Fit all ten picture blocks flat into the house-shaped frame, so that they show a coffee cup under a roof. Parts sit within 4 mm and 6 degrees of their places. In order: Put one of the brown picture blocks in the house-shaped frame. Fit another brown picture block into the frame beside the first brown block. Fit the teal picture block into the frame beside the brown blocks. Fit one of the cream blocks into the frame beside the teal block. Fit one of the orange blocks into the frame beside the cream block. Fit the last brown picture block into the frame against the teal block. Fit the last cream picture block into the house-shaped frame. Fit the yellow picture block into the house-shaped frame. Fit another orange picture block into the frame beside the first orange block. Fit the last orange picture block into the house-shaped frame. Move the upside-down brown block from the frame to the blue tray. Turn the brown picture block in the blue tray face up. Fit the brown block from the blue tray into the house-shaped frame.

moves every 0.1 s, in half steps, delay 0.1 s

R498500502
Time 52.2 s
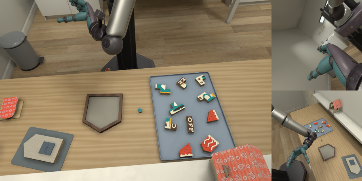C557 R428600409402490518519486597096t515488623i521606624m504606625r487607622l472604602e503550427

B503498500
B512494500
B525489500
B538483500
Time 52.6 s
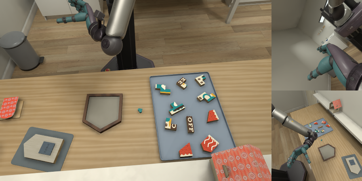C557 R428600407402490517519486597096t515488623i521606624m504606625r487607622l472604602e502550425

R497502495 B547478500
B554474500
B558473499
B559472499
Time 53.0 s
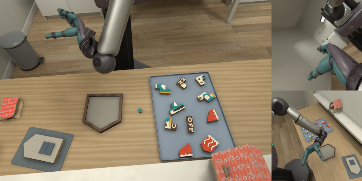C557 R422600385402490517519486597096t515488623i521606624m504606625r487607622l472604602e498550406

B557473500
B552476500
B545480500
B535484500
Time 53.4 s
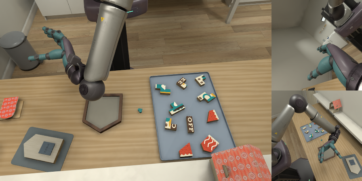C557 R416601360402490518519486597096t515488623i521606624m504606625r487607622l472604602e492550380

B524489500
B511494500
hold
hold
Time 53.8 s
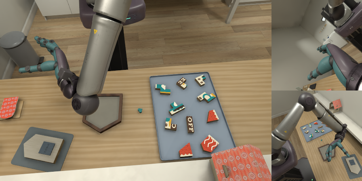C557 R414600351402490518519486597096t515488623i521606624m504606625r487607622l472604602e489550369

hold
hold
hold
hold
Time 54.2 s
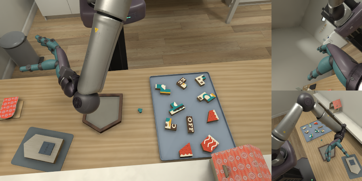C557 R414600351402490518519486597096t515488623i521606624m504606625r487607622l472604602e489550369

hold
hold
Ri499500500m500496500
Ri497500500m500476497r500484501l500495502
Ri496500500m501450480r500456492l502471507
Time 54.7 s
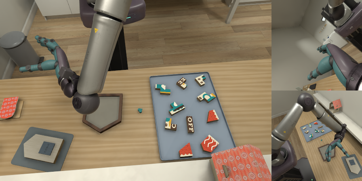C557 R414600351402490518519486597096t515488623i520606624m504603625r487606622l472604602e489550369

Ri495500500m502446456r502439465l506443491
Rm502468457r503454448l507443463
Rm501489475r502481459l504470455
Rl500494469
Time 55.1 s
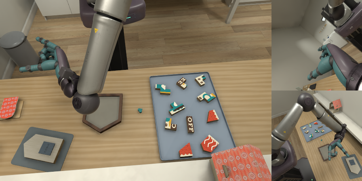C557 R414600351402490518519486597073t515488623i515605624m506545581r490540579l479539581e489550369

Rm500499495l500500491
Rm500500496r500501496l501500496
hold
Rr500500498
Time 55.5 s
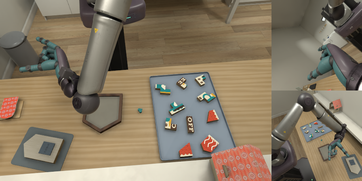C557 R414600351402490518519486597072t515488623i515605624m506544574r490540567l479539561e489550369

Rl500500499
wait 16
R523512498502490502500t500509502i500490502
R550526495501480506500t500505502i500490503
R585544492490458510500t500518504i501477503m500500498r500501498l500501498
R608554490471442511500t500504500i500497500m501500500r500501500l501500500
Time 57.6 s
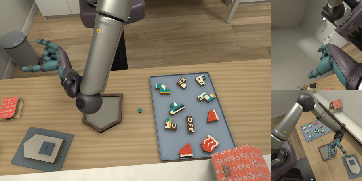C557 R416602351402489514516486598063t515493625i515598626m506544574r490540566l479539560e491551369

R616558492448432508500m500500501r500500501
R614556491429430501500r500500501l500500501
R608552490414436490500t500501500i500498500
R604548489406442478500t500517501i501481500m500500497r500500497l500500498e574456594
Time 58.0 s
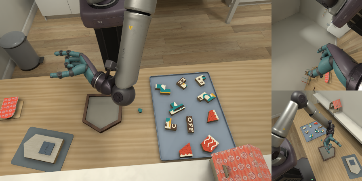C557 R433610348403483485484507598056t515498625i515594626m506544574r490540566l479539560e505551378

R602546489402452467500t500506501i500495501m500500499r500500499l500500499
R600544487400460456500t500495499i500508499m500500501r500500501l501500500
R599542484402472447500l500500501
R597540484404482439500m500500501r500500501
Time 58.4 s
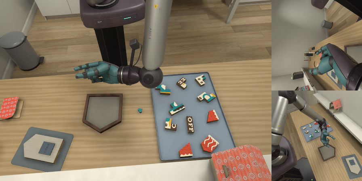C557 R449617345408483466462555574046t515505626i515588627m506544573r490540565l479539559e516543392

R597538484407494431500
R597536482410502426500
R597534482415512423500
R595532482420520419500
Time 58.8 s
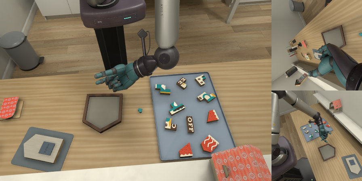C557 R465624342406496465484593534056t515498625i515595625m506544574r490540566l478539560e516533403

R595530482427528415500e479450545
R594530479431534412500e476456538
R594530479438542411500
R594530479442548409500
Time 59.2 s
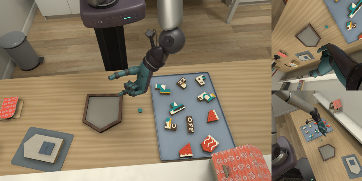C557 R480630339407525473527596493056t515498625i515595625m506544574r490540566l478539560e513525411

R594532479450552409500
R592532479455556408500
R590534479462560409500
R590534479469564408500
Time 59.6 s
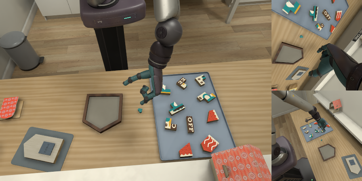C557 R495637336422560483560567456056t515498625i515595625m506544574r490540566l478539560e509521413

R590538477475566408500
R590540479481568407500
R586542478487570408500
R583546479491570407500
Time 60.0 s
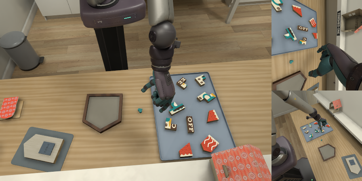C557 R511644333455589494563527427056t515498625i515595625m506544574r490540566l478539560e505520408

R583550481498570406500
R583552481504570407500
R583556481508568406500
R587562482512566407500
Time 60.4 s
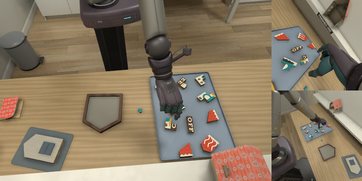C557 R526653330501600500537499407056t515498625i515595625m506544574r490540566l478539560e494523392

R589574482514556417500
R587582482514544429500
R570584487511528451500
R548578493508516471500
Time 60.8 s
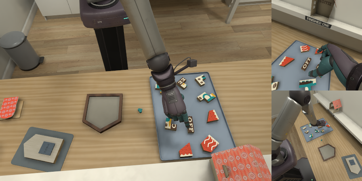C557 R541663327543590499505496400056t515498625i515595625m506544574r490540566l478539560e482539373

R525556499
R512532502503502494500
hold
hold
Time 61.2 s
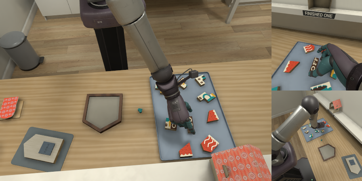C557 R548673326554584498497499400056t515498625i515595625m506544574r490540566l478539560e481552365

R498500502
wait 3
R497496504
hold
R495496503
